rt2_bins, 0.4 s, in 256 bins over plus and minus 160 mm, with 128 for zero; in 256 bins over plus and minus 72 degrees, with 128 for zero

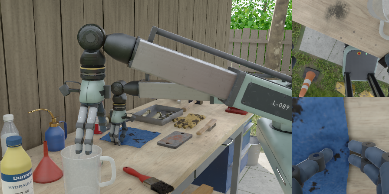R 735 -281 17, 0 0 -100, 30 95 0, 21, tips 0 -20 145, 12 19 147, -12 19 147. L 645 316 260, 0 0 -100, 0 -100 0, 126, tips 0 75 145, 12 -74 147, -12 -74 147. Camera 395 1030 540, 16 -96 -23, -99 -17 2

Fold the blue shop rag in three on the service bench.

0 129 128 128 128 128 128 221 128 131 129 128 124 128 128 124 128 128 128 128 128 128 128 0 128 128 128 128 128 128 128 128 128
